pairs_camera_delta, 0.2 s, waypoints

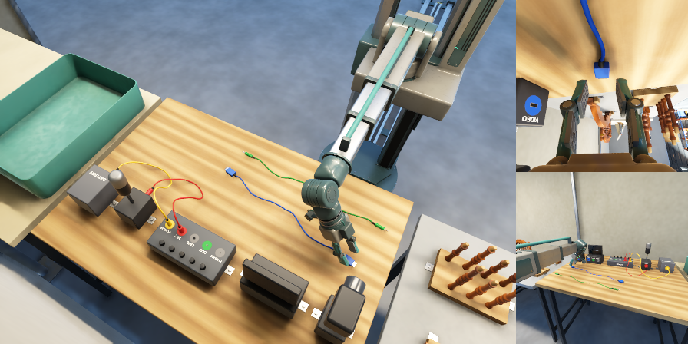R 253 230 945, 44 78 46, 67 -62 41, 37. Base. Camera 954, -1 -56 -83

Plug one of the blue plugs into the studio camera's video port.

position x=+0 y=+12 z=+17 rotation rx=+0.0 ry=-0.3 rz=-0.3 | base forward=+0 left=+0 turn_left=+0.0
